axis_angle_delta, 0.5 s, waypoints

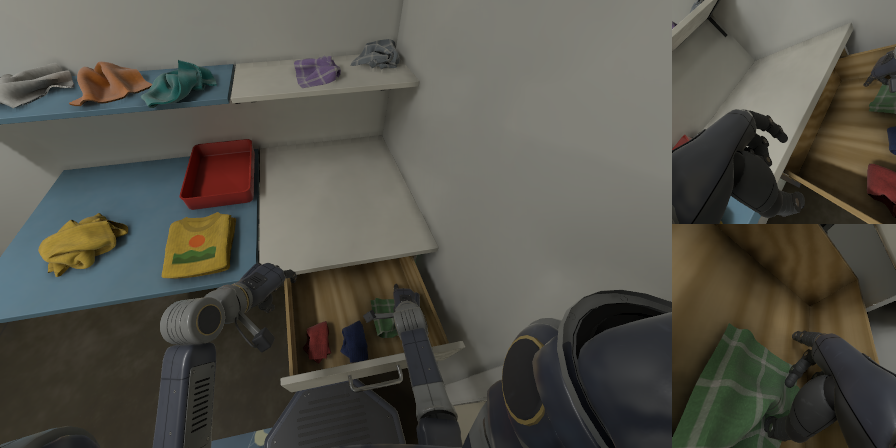R 355 -275 591, -8 -16 -98, 96 -27 -3, 74, tips 11 8 124, 24 131 110, 4 63 123, -9 33 67, -20 33 62. L 370 69 843, 14 -11 -98, -76 63 -18, 42, tips 12 -8 125, 21 -88 125, 6 -44 68, -10 -41 61, -21 -40 55. Base. Head -10 52. Camera 105 -21 1426, 61 -10 -79, -17 -98 -1

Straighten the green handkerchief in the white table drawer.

right position: 0.0 0.0 -0.2; rotation: 0.00 -0.99 0.16 0.2; gripper: 7.9; thumb: 0.1 0.1 0.1; index: 0.0 -0.1 0.0; middle: 0.0 1.2 0.2; ring: 0.0 0.0 0.1; little: 0.1 0.0 0.0
left position: 0.0 0.0 0.0; gripper: 4.2; thumb: 0.0 0.0 0.0; index: 0.0 0.0 0.0; middle: 0.0 0.0 0.0; ring: 0.0 0.0 0.0; little: 0.0 0.0 0.0
base: 0.0 0.0 0.0
